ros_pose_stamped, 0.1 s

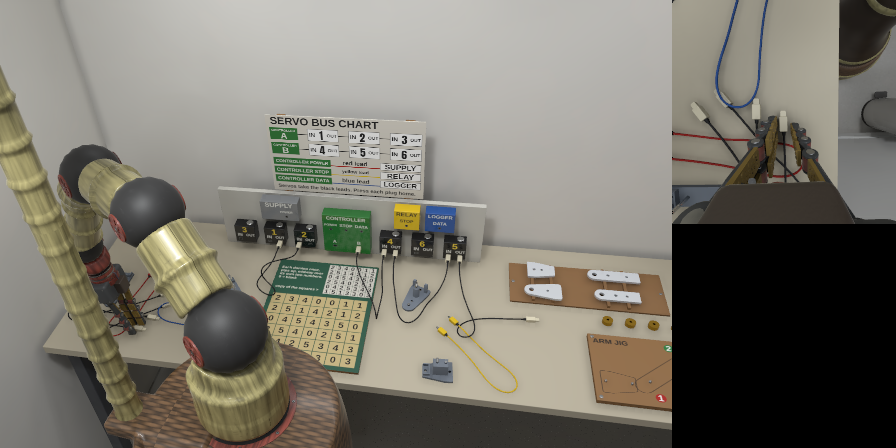R 392 518 23, 2 -17 -99, -99 -10 -1, 21. Base. Camera -543 -373 1264, 74 24 -63, 27 -96 -5
pose: {position: {x: 0.3920, y: 0.5175, z: 0.0234}, orientation: {x: 0.739, y: -0.669, z: 0.065, w: 0.054}}
gripper: {position: 0.0209}
base: {forward: 0.0000, left: 0.0000, turn_left: 0.000}

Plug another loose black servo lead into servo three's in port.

pose: {position: {x: 0.3919, y: 0.5215, z: 0.0214}, orientation: {x: 0.739, y: -0.668, z: 0.065, w: 0.055}}
base: {forward: 0.0000, left: 0.0001, turn_left: 0.000}
